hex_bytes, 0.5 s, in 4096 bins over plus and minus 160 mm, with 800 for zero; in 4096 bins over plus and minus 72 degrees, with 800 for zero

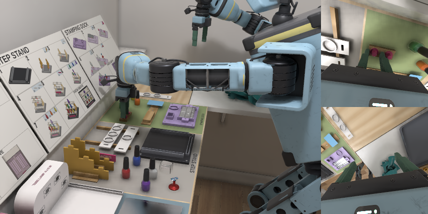R 206 358 1663, 1 100 0, 47 0 88, 110. L -117 591 1301, -1 100 1, 19 -1 98, 30. Base. Camera 622, 2 39 92, 100 -5 0

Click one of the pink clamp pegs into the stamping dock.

8008008008008008000008007FE82B800800800FFE800800800
